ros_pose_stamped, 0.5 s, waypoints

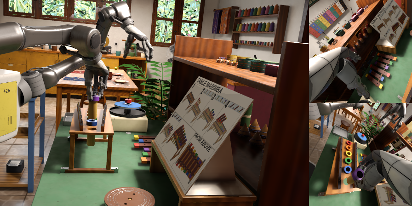R 509 65 288, 0 -2 -100, -4 100 -2, 32, tips 14 25 134, 26 74 135, 6 73 135, -11 47 60. L 519 433 419, 0 0 -100, -100 0 0, 104, tips 9 10 133, 26 -112 135, 7 -113 135, -11 -43 71. Base. Camera 1062 -936 521, -29 93 -21, 94 32 9
right_pose: {position: {x: 0.5095, y: 0.0647, z: 0.2878}, orientation: {x: 0.020, y: -1.000, z: 0.008, w: 0.000}}
right_gripper: {position: 0.0324}
right_thumb: {thumb_x: 0.0144, thumb_y: 0.0249, thumb_z: 0.1339}
right_index: {index_x: 0.0255, index_y: 0.0738, index_z: 0.1353}
right_middle: {middle_x: 0.0060, middle_y: 0.0732, middle_z: 0.1352}
right_ring: {ring_x: -0.0110, ring_y: 0.0466, ring_z: 0.0605}
left_pose: {position: {x: 0.5187, y: 0.4329, z: 0.4193}, orientation: {x: 0.707, y: -0.707, z: 0.000, w: 0.002}}
left_gripper: {position: 0.1037}
left_thumb: {thumb_x: 0.0087, thumb_y: 0.0101, thumb_z: 0.1330}
left_index: {index_x: 0.0258, index_y: -0.1124, index_z: 0.1349}
left_middle: {middle_x: 0.0065, middle_y: -0.1126, middle_z: 0.1353}
left_ring: {ring_x: -0.0110, ring_y: -0.0430, ring_z: 0.0711}
base: {forward: 0.0000, left: 0.0000, turn_left: 0.000}

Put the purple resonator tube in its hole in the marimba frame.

right_pose: {position: {x: 0.5073, y: 0.0703, z: 0.2518}, orientation: {x: 0.041, y: -0.999, z: 0.004, w: 0.003}}
right_gripper: {position: 0.0183}
right_thumb: {thumb_x: 0.0154, thumb_y: 0.0417, thumb_z: 0.1298}
right_index: {index_x: 0.0244, index_y: 0.0653, index_z: 0.1333}
right_middle: {middle_x: 0.0067, middle_y: 0.0652, middle_z: 0.1320}
left_pose: {position: {x: 0.5190, y: 0.4316, z: 0.4196}, orientation: {x: 0.707, y: -0.707, z: 0.000, w: 0.002}}
left_index: {index_x: 0.0249, index_y: -0.1124, index_z: 0.1349}
left_ring: {ring_x: -0.0110, ring_y: -0.0430, ring_z: 0.0710}
base: {forward: 0.0000, left: 0.0001, turn_left: -0.001}
